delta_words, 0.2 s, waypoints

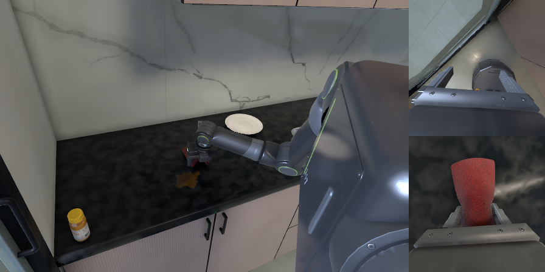R 28 678 777, -9 94 33, 97 0 25, 68. L -165 758 124, 0 100 0, 34 0 94, 110. Camera 1512, 4 57 82, 100 -8 0

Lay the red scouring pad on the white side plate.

R down 1 tipaway 0 close 10 L right 0 tipaway 0
